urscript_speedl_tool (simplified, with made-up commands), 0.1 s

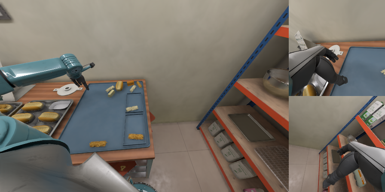R 460 223 97, 0 100 0, 52 0 85, 96, tips 15 -12 123, 21 106 124, 4 106 125. L -396 388 494, 5 99 9, 85 0 -52, 66, tips 15 -6 125, 21 -88 126, 4 -88 126. Base. Head 32 44. Camera 494, 0 69 72, 100 0 0

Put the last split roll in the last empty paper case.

right: speedl(in_tool([0.000, 0.000, 0.000, 0.00, 0.00, 0.00]), a=5)
right: rq_move(0)
right: set_thumb([0.000, 0.000, 0.000])
right: set_index([0.000, 0.000, 0.000])
right: set_middle([0.000, 0.000, 0.000])
left: speedl(in_tool([0.174, 0.161, 0.020, 0.08, 0.04, -0.66]), a=5)
left: rq_move(79)
left: set_thumb([0.000, 0.000, 0.000])
left: set_index([0.000, 0.000, 0.000])
left: set_middle([0.000, 0.000, 0.000])
set_base([0.000, 0.000, 0.00])
set_head([0.00, 0.00])
